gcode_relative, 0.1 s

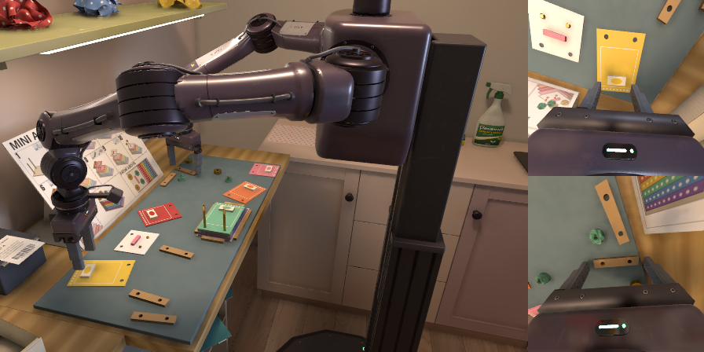R 586 -244 34, 0 0 -100, 95 -31 0, 100. L 595 277 61, 0 0 -100, -25 97 0, 54. Base. Camera 68 868 615, 20 -87 -46, -97 -23 2

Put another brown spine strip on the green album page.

T1 G91 G1 X0.2 Y0.2 Z-2.2
